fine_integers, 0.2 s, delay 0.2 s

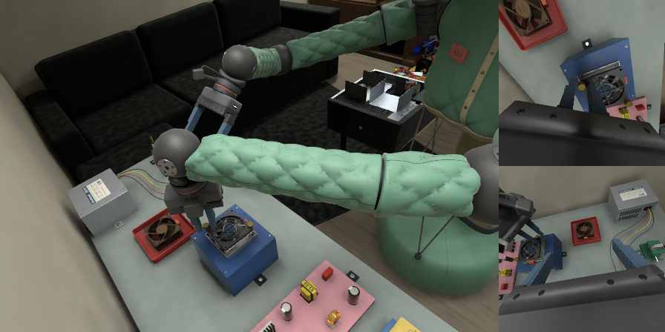R 950 -53 227, 71 28 -64, 37 -93 0, 108. L 1011 146 133, 0 0 -100, -97 26 0, 22. Camera 991 620 670, -16 -74 -65, -93 34 -15
94987,-5260,22662,-26616,-5088,-12419,10820,101075,14624,13307,-19131,24896,19,2221

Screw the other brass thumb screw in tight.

94988,-5269,22651,-26618,-5092,-12416,10820,101061,14594,13371,-27848,14530,60,2221
